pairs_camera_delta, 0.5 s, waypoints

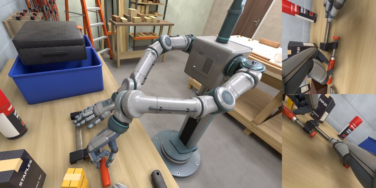R -185 139 598, -30 81 51, -86 0 -50, 26, tips 55 104 75, 27 141 91, 5 149 96, -18 142 92, -40 120 81. L -117 225 426, 8 99 12, 100 -8 -3, 0, tips 16 -38 119, 15 -68 123, 7 -33 74, -8 -28 67, -16 -31 58. Camera 470, 9 -78 -61

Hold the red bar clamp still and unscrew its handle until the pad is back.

R: position x=+1 y=+3 z=+3 rotation rx=+0.4 ry=+0.7 rz=-0.8 grip=-15 thumb thumb_x=+0 thumb_y=+0 thumb_z=+0 index index_x=+0 index_y=+0 index_z=+0 middle middle_x=-1 middle_y=-8 middle_z=+9 ring ring_x=+0 ring_y=+0 ring_z=+0 little little_x=+0 little_y=-1 little_z=+0 | L: position x=+2 y=+4 z=+1 rotation rx=-1.7 ry=-2.6 rz=+3.0 grip=+1 thumb thumb_x=+0 thumb_y=+3 thumb_z=+0 index index_x=+0 index_y=-2 index_z=+0 middle middle_x=+0 middle_y=-1 middle_z=+2 ring ring_x=+0 ring_y=-1 ring_z=+2 little little_x=+0 little_y=+0 little_z=+2
